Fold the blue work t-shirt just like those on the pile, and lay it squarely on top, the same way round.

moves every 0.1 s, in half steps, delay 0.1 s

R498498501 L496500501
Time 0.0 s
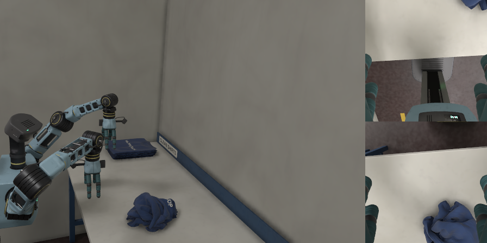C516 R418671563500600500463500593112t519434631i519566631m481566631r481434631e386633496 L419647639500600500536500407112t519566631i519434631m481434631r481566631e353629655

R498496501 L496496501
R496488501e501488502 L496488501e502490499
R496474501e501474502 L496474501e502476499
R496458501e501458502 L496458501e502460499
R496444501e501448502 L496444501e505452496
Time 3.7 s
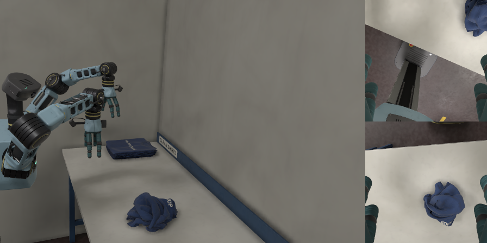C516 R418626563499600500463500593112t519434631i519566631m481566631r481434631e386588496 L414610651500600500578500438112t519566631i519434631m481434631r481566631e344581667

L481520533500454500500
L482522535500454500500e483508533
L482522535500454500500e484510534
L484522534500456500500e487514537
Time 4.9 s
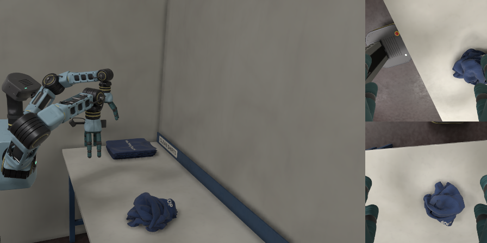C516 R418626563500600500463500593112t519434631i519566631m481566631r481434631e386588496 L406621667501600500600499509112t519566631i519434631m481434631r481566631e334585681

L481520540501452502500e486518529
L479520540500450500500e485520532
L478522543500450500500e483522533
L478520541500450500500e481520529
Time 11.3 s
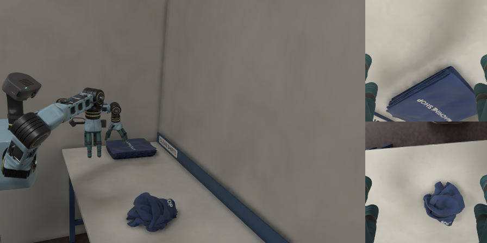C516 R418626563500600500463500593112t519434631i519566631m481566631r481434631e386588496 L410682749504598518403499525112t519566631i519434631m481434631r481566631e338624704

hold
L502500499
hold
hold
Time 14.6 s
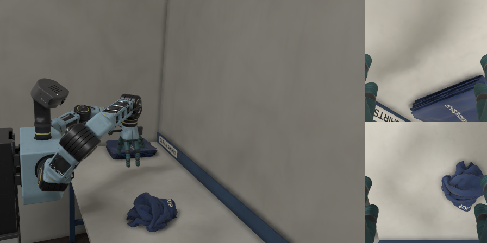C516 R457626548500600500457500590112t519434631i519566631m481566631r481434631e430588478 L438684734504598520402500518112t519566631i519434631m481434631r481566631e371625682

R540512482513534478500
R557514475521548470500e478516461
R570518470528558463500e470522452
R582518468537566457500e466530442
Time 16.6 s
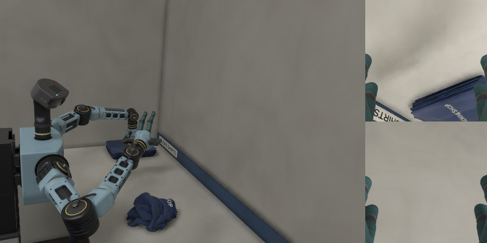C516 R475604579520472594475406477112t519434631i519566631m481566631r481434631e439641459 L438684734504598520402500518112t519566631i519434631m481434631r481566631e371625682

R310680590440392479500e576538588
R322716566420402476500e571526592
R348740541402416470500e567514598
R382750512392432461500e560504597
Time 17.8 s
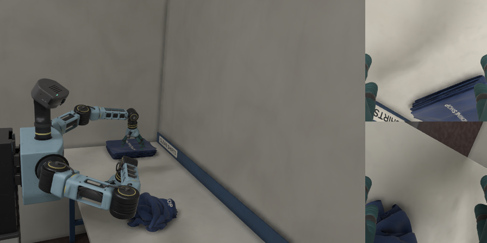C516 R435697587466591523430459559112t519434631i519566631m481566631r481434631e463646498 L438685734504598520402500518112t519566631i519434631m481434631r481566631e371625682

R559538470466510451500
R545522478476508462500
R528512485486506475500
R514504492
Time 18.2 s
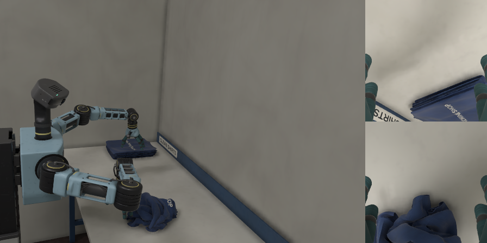C516 R446705581494600503427493568112t519434631i519566631m481566631r481434631e465643505 L438685734504598520402500518112t519566631i519434631m481434631r481566631e371625682

hold
R499500498499500498500
hold
hold
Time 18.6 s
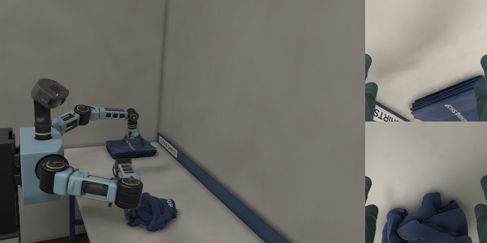C516 R448706580500600500428500569112t519434631i519566631m481566631r481434631e465643506 L438684734504598520402500518112t519566631i519434631m481434631r481566631e371625682

hold
hold
R498498494
hold
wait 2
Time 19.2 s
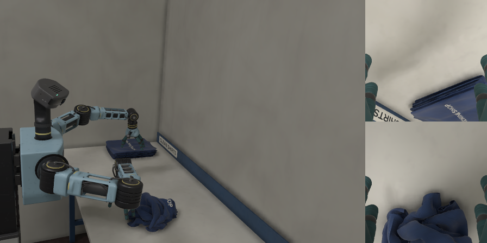C516 R448706580500600500428500569112t519434631i519566631m481566631r481434631e465643506 L438685734504598520402500518112t519566631i519434631m481434631r481566631e371625682

hold
R501504502500498500500t500512500i500488500m500488500r500512500 L494502474498512501500t500488500i500512500m500512500r500488500
R501508504 L492506452499522503500
R503512507500496500500t500511500i500489500m500489500r500511500 L488508432497532503500t500489500i500511500m500511500r500489500
R505512507500496500500t500511499i500490499m500490499r500510499 L488508425498536505500t500489499i500510499m500510499r500490499
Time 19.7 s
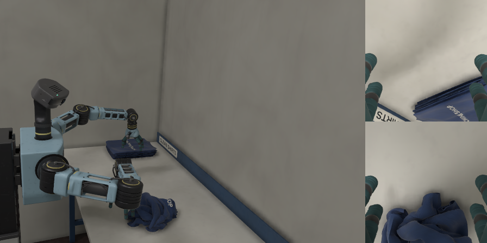C516 R448706580500600500427500569098t519443632i519558632m481558632r481442632e465643506 L438685732504598520403500523099t519557632i519442632m481442632r481558632e368625683

R505512507500494500500t500511500i500489500m500489500r500511500 L487510423495536504500t500489500i500511500m500511500r500489500
R507512506t500511500i500489500m500489500r500511500 L489510423496536506500t500489500i500511500m500511500r500489500
R507512506501494497500t500512500i500488500m500488500r500512500 L489510423495536504500t500488500i500512500m500512500r500488500
R505512507t500512500i500489500m500489500r500511500 L489510423495538504500t500489500i500511500m500511500r500489500
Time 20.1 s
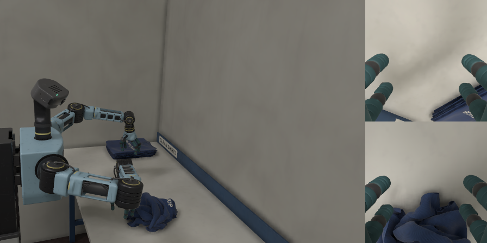C516 R449708582499600500425500567074t519456631i519546631m481546631r481454631e465644508 L436687720505598518409498541074t519544631i519454631m481454631r481546631e361624685

R505512507502494499500t500505500i500489500m500489500r500511500 L487510423495538504500t500495500i500510500m500510500r500490500
R506512509500496500500t500504500i500495500m500495500r500505500 L487510423496538506500t500496500i500505500m500505500r500495500
R506512509500496500500t500501500i500499500m500499500r500501500 L487512423496538506500
R506512509500496500500t500506499i500493499m500493499r500507499 L489512423496536506500t500491498i500510498m500510498r500490498
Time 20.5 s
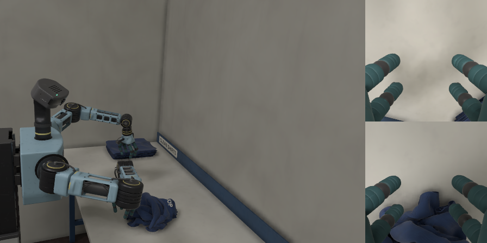C516 R450710583500600500424500564052t519466631i519534631m481534631r481466631e465645509 L434689708507599515419497559054t519535631i519465631m481465631r481535631e356624686

R505512507500494500500t500501500i500499500m500499500r500501500 L489512423495536504500t500497499i500505499m500505499r500495499
R505512507t500505499i500491499m500491499r500509499 L489510423495536504500t500502500i500501500m500500499r500499500
R505512507502494499500t500499500i500501500m500501500r500499500 L487510423495536504500t500504501i500496501m500496501r500504501e496496500
R505512507 L488510425496538506500
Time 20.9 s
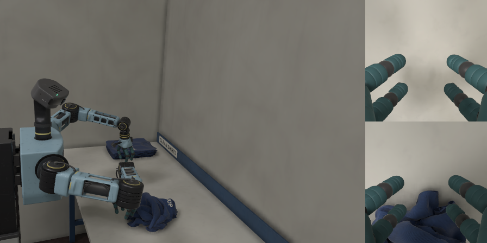C516 R451712585500600500422500562045t519469631i519531631m481531631r481469631e465646511 L433691696507599512433496574044t519530630i519470630m481470630r481530630e353625686

R506512509502494499500 L488510425496538506500
R506512509 L490510425496536506500i500499500r500501500
R506512509500494500500 L489512423496536506500
R505512507 L489512423495536504500
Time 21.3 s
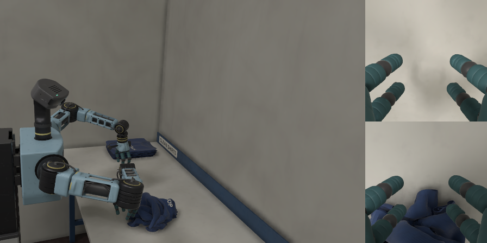C516 R452714587500600500420500560047t519469631i519532631m481532631r481468631e465647512 L431693684506599509450495586050t519533631i519467631m481467631r481533631e352624686

R505512507500496500500 L490512425495536504500
R505512507500496500500 L490510425495536504500
R506512509500494500500 L488510425496536506500
R506512509 L488510425496538506500
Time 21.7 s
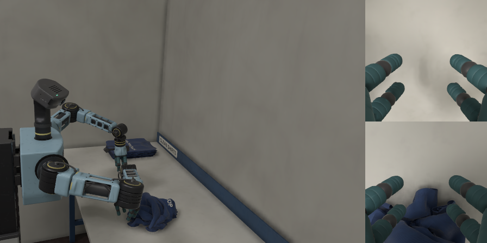C516 R453717588500600500419500558047t519469631i519532631m481532631r481468631e465648514 L430695672505600506468496595050t519533631i519467631m481467631r481533631e354624686

R506512509501494497500 L488512425496538506500
R505512507 L489512423495538504500e526492494
R505514507 L489512423495536504500
R505516507500498500500 L490510425497536503500
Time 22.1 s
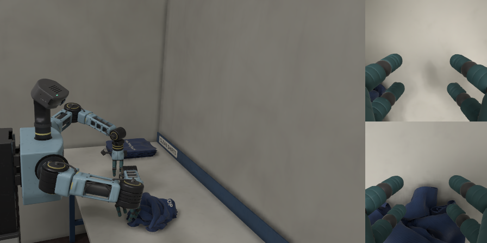C516 R454719590500600500417500556047t519469631i519532631m481532631r481468631e464649515 L428697661503600503489497599050t519533631i519467631m481467631r481533631e357624686

R505520507 L488510425497536503500
R503520507 L489510429497534503500
R504522505 L490508448497524503500
R502520506
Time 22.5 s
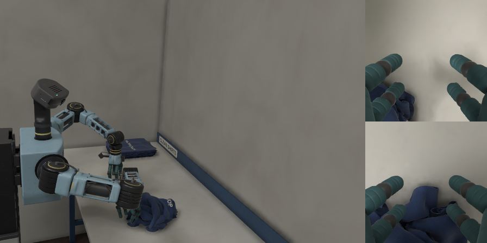C516 R455722591500600500416500555047t519469631i519532631m481532631r481468631e464650517 L426699649501600501509499600050t519533631i519467631m481467631r481533631e362623684

R504520505 L497500486498506501500
R503520507
R503520507
R504520505
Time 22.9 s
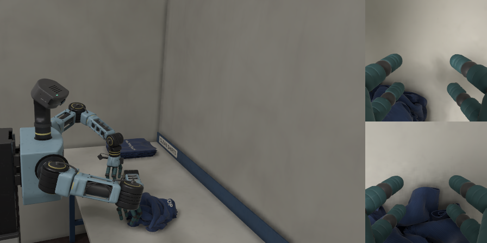C516 R456725592500600500416500555047t519469631i519532631m481532631r481468631e464652519 L426699645500600500515500599050t519533631i519467631m481467631r481533631e363623684

R503514503
hold
hold
R497500499
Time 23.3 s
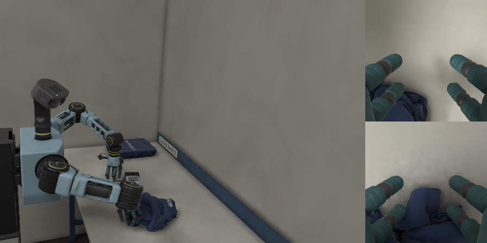C516 R456728593500600500416500555047t519469631i519532631m481532631r481468631e463653520 L426699645500600500515500599050t519533631i519467631m481467631r481533631e363623684

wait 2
R499504498
R500508500
R500514500
R500514500
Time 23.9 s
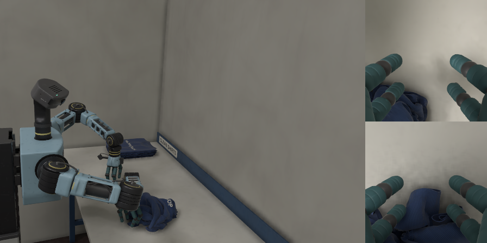C516 R456729593500600500416500555047t519469631i519532631m481532631r481468631e463653520 L426699645500600500515500599050t519533631i519467631m481467631r481533631e363623684

R500516500
R502516499
R502516499
R502514499
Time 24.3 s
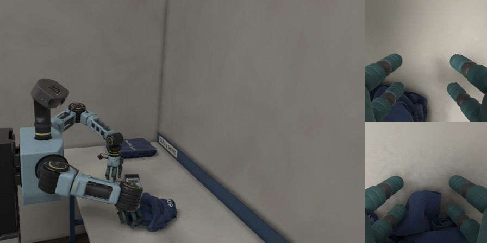C516 R456731594500600500416500555047t519469631i519532631m481532631r481468631e463655521 L426699645500600500515500599050t519533631i519467631m481467631r481533631e363623684

R500510500
hold
hold
hold
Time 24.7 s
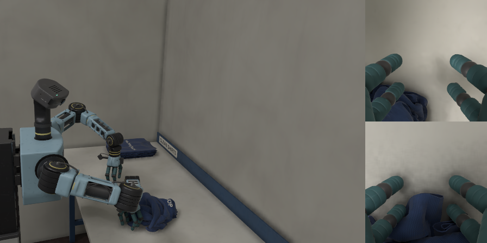C516 R457733594500600500416500555047t519469631i519532631m481532631r481468631e462656521 L426699645500600500515500599050t519533631i519467631m481467631r481533631e363623684

hold
R500500500t500505500i500495500m500495500r500505500
R501500502
R501502504i500495500m500495500r500505500
R501502504t500505500i500495500m500495500r500505500
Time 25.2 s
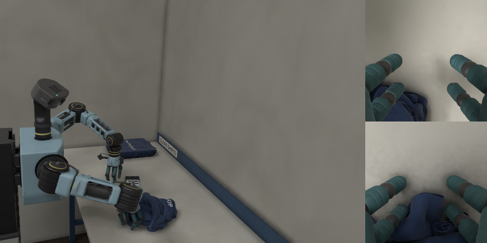C516 R457733594500600500416500555040t519473631i519529631m481529631r481471631e462656521 L426699645500600500515500599050t519533631i519467631m481467631r481533631e363623684

Ri500495500m500495500r500505500
Rt500504500i500495500m500495500r500505500
R502502499t500504500i500495500m500495500r500505500
Rt500504500i500495500m500495500r500505500
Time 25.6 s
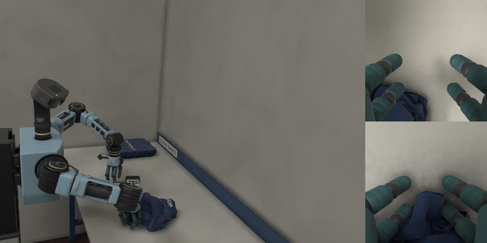C516 R457733595500600500416500555031t519477631i519524631m481524631r481477631e462656522 L426699645500600500515500599050t519533631i519467631m481467631r481533631e363623684

Rt500504500i500495500m500495500r500505500
Rt500504500i500495500m500495500r500505500
Rt500504500i500495500m500495500r500505500
Rt500504500i500495500m500495500r500505500
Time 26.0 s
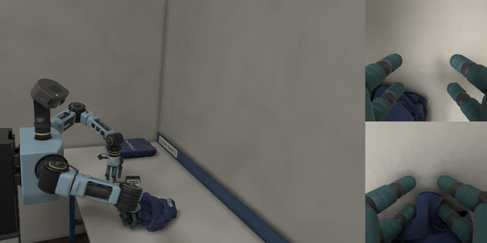C516 R457733595500600500416500555021t519482631i519519631m481519631r481481631e462656522 L426699645500600500515500599050t519533631i519467631m481467631r481533631e363623684

Rt500504500i500495500m500495500r500505500
Rt500504500i500495500m500495500r500505500
Rt500504500i500495500m500495500r500505500
Rt500504500i500495500m500495500r500505500
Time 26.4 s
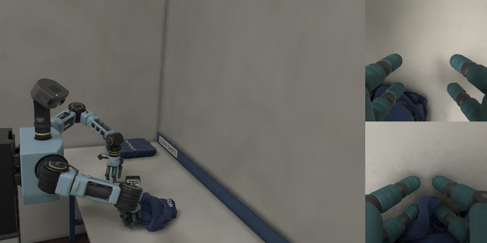C516 R458733595500600500416500555010t519487631i519514631m481515631r481486631e462656522 L426699645500600500515500599050t519533631i519467631m481467631r481533631e363623684

Rt500504500i500495500m500495500r500505500
Rt500504500i500495500m500495500r500506500
Rt500504500i500495500m500495500r500506500
Rt500504500i500495500m500494499r500506499
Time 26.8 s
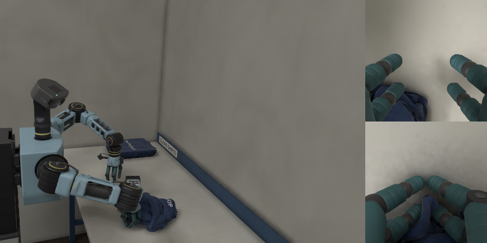C516 R458733595501600500416500555000t519492631i519508631m481511632r481490632e462656522 L426699645500600500515500599050t519533631i519467631m481467631r481533631e363623684

Rt500505500i500495500m500493499r500507499
Rt500505500i500494500m500493499r500508499
Rt500506500i500493499m500495499r500503499
Rt500505497i500492496m500491496r500509496
Rt500514493i500479489m500478490r500522489
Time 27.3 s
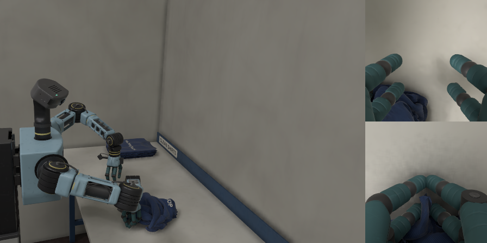C516 R458733595501600500416501555000t519494633i519506633m481510633r481490633e462655522 L426699645500600500515500599050t519533631i519467631m481467631r481533631e363623684

Rt500523486i500467478m500466479r500535478
Rt500528482i500461469m500460470r500541470
Rt500527482
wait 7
R500496494
R500486489
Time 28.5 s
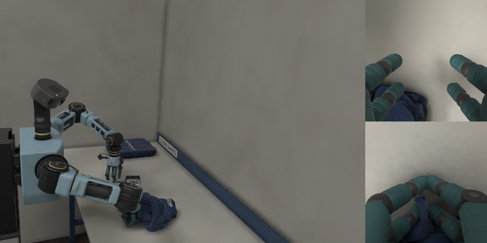C516 R458733595500600500416500555000t519496631i519505632m481508632r481491632e462656522 L426699645500600500515500599050t519533631i519467631m481467631r481533631e363623684

R501478487
R501472487
R503472486
R503472486
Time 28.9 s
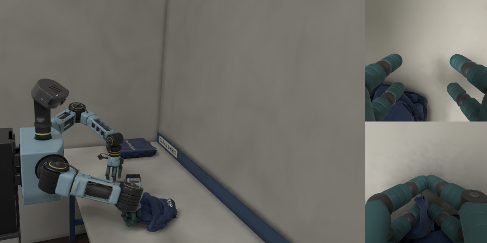C516 R458730593500600500416500555000t519496631i519505632m481508632r481491632e463654520 L426699645500600500515500599050t519533631i519467631m481467631r481533631e363623684

R504472488
R505472485
R511466474500498500500
R517460461500494500500
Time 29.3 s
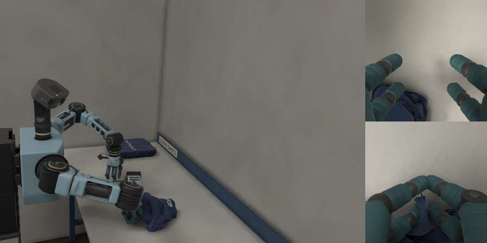C516 R459726591500600500416500555000t519496631i519505632m481508632r481491632e464652518 L426699645500600500515500599050t519533631i519467631m481467631r481533631e363623684

R523454450500490500500
R526452447500488500500
R527452444500490500500
R528452446500490500500
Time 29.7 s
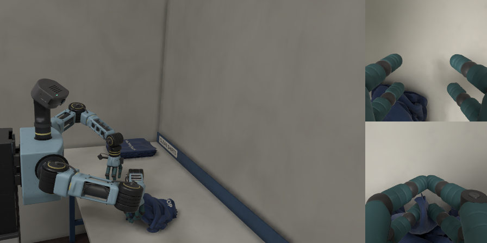C516 R463719584500600500414500551000t519496631i519505632m481508632r481491632e464648510 L426699645500600500515500599050t519533631i519467631m481467631r481533631e363623684

R528452446498490501500e497470449
R526452447498488501500e495468450
R526452447498488501500
R526452447500488500500
